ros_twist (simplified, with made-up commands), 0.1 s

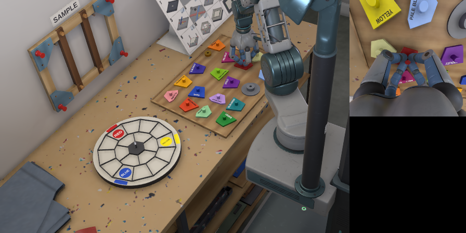R 462 -338 34, 0 0 -100, 67 74 0, 10, tips 0 -15 156, 15 0 156, 0 15 156, -15 0 156. Base. Camera -376 1017 1388, 48 -50 -72, -80 -58 -13

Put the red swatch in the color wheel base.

twist: {linear: {x: 0.000, y: -0.001, z: 0.019}, angular: {x: 0.00, y: 0.00, z: 0.00}}
gripper: {position: 0.000}
thumb: {thumb_x: 0.000, thumb_y: 0.000, thumb_z: 0.000}
index: {index_x: 0.000, index_y: 0.000, index_z: 0.000}
middle: {middle_x: 0.000, middle_y: 0.000, middle_z: 0.000}
ring: {ring_x: 0.000, ring_y: 0.000, ring_z: 0.000}
cmd_vel: {linear: {x: 0.000, y: 0.000}, angular: {z: 0.00}}
